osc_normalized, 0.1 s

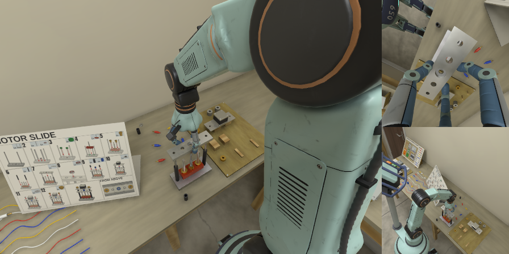R 361 -35 198, -8 0 -100, 100 0 -8, 51, tips 0 -36 155, 28 16 146, -28 17 146. Base. Camera 38 167 696, 56 -37 -74, -55 -84 0

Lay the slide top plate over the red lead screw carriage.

[-0.004, 0.000, -0.013, 0.000, 0.000, 0.000, 0.48, 0.000, 0.000, 0.000, 0.000, 0.000, 0.000, 0.000, 0.000, 0.000, 0.000, 0.000, 0.000]
